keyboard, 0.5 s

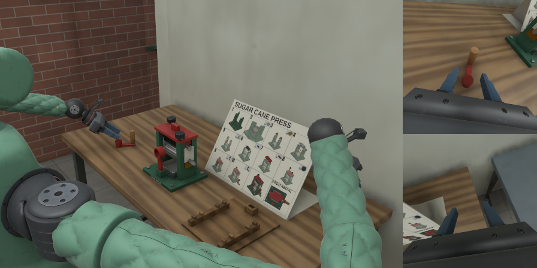R 405 578 928, 48 82 31, 55 0 -84, 58. L -375 722 1549, 78 62 11, 14 0 -99, 50. Base. Camera 784, 0 42 91, 100 0 0

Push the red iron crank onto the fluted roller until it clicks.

L> f4
